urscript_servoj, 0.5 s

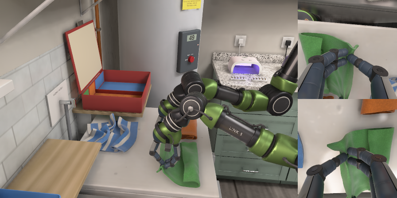R joints -16 13 97 -12 -70 -163, 597 -96 66, 3 0 -100, -100 2 -3, 0, tips 0 -8 142, 12 8 144, -12 7 144. L joints -18 14 96 -13 -70 -162, 599 75 66, 3 0 -100, 100 -1 3, 0, tips 0 8 142, 12 -7 144, -12 -7 144. Torso joints 670. Base. Camera 575 778 628, 10 -90 -42, -99 -12 1
servoj([-0.2837, 0.2230, 1.7013, -0.2158, -1.2207, -2.8438]) # right
rq_move(255) # right
set_thumb([0.000, -0.008, 0.142]) # right
set_index([0.012, 0.008, 0.144]) # right
set_middle([-0.012, 0.007, 0.144]) # right
servoj([-0.3210, 0.2426, 1.6747, -0.2212, -1.2150, -2.8322]) # left
rq_move(255) # left
set_thumb([0.000, 0.008, 0.142]) # left
set_index([0.012, -0.007, 0.144]) # left
set_middle([-0.012, -0.007, 0.144]) # left
set_torso([0.670])
set_base([0.000, 0.000, 0.0000])

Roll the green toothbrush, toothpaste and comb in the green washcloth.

servoj([-0.3124, 0.1421, 1.8533, -0.2505, -1.2368, -2.8277]) # right
set_thumb([0.000, 0.001, 0.138]) # right
set_index([0.012, 0.001, 0.142]) # right
set_middle([-0.012, 0.001, 0.142]) # right
servoj([-0.3451, 0.1619, 1.8274, -0.2509, -1.2314, -2.8192]) # left
set_thumb([0.000, 0.000, 0.138]) # left
set_index([0.012, -0.002, 0.142]) # left
set_middle([-0.012, -0.002, 0.142]) # left
set_base([0.000, 0.000, -0.0001])
